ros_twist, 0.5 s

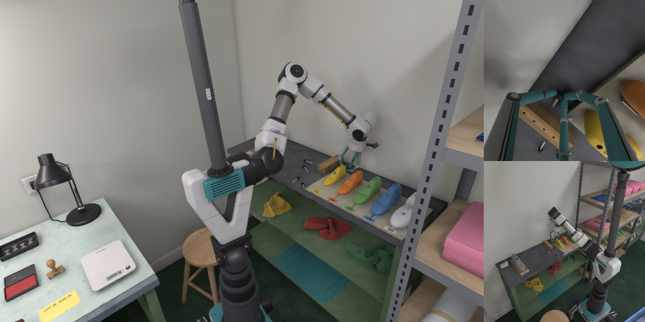R 129 -716 0, 27 -4 -96, -32 94 -13, 12, tips 0 -25 200, 5 2 199, -5 2 198. Base. Camera -764 304 813, 78 -39 -49, -49 -87 -9

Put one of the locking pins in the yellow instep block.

twist: {linear: {x: 0.000, y: 0.000, z: 0.000}, angular: {x: 0.00, y: 0.00, z: 0.00}}
gripper: {position: 0.000}
thumb: {thumb_x: 0.000, thumb_y: 0.025, thumb_z: -0.003}
index: {index_x: 0.000, index_y: 0.000, index_z: 0.000}
middle: {middle_x: 0.000, middle_y: 0.000, middle_z: 0.000}
cmd_vel: {linear: {x: 0.000, y: 0.000}, angular: {z: 0.000}}
